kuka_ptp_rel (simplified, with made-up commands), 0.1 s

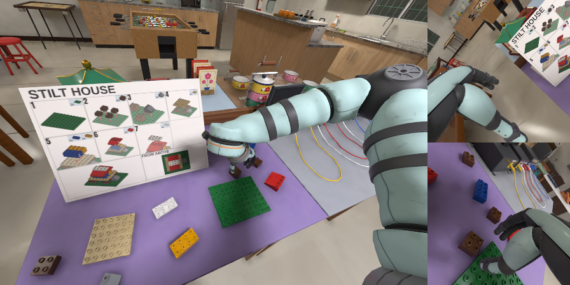R joints 118 67 -108 124 -139 119 -64, 470 -256 843, -1 0 -100, 21 -98 0, 44, tips 12 12 104, 18 68 105, 3 68 105. L joints -44 110 111 112 145 -120 82, 395 337 1154, 0 0 -100, -100 0 0, 81, tips 13 10 103, 18 -89 104, 3 -90 105. Torso joints 134. Base. Head -21 29. Camera 223 -31 1243, 65 -31 -69, -34 -93 10

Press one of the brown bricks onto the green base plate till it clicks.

R: PTP_REL {A1 -0.10, A2 -0.08, A3 -0.24, A4 -0.69, A5 -0.26, A6 -0.95, A7 -1.31}
R: GRIP(57.0)
